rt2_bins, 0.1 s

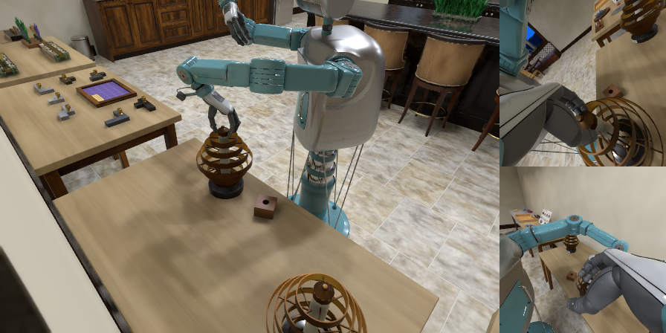R 371 -20 1254, -54 20 -82, 34 94 0, 46, tips 15 16 125, 21 77 126, 4 77 126. L 464 257 1022, 0 0 -100, 95 -31 0, 38, tips 15 -20 124, 22 -72 125, 5 -73 125. Base. Camera 429 1140 1542, -5 -79 -61, -100 6 1

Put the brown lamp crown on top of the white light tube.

0 128 128 128 128 128 128 131 128 128 128 128 128 128 128 128 128 127 128 128 129 129 167 130 128 129 128 128 127 128 128 128 128 128 128 128
